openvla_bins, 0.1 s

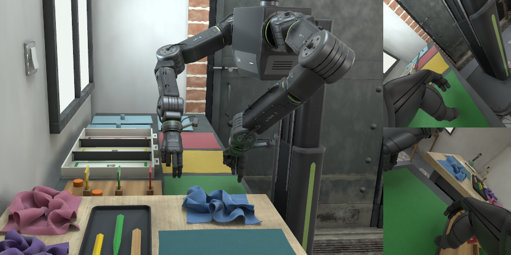R -46 130 1241, -2 97 23, 9 23 -97, 45, tips 13 10 104, 20 68 105, 5 68 105, -8 34 55, -18 33 50. L 140 145 1260, -4 96 28, 9 28 -95, 45, tips 12 -11 105, 20 -68 105, 5 -68 105, -8 -34 55, -18 -32 50. Base. Camera 501, 3 -97 -25

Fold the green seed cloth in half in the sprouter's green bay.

127 136 130 128 128 128 143 128 128 128 128 128 128 128 128 128 128 128 128 128 128 128 128 134 130 128 128 128 141 128 128 128 128 128 128 128 128 128 128 128 128 128 128 128 128 128 128
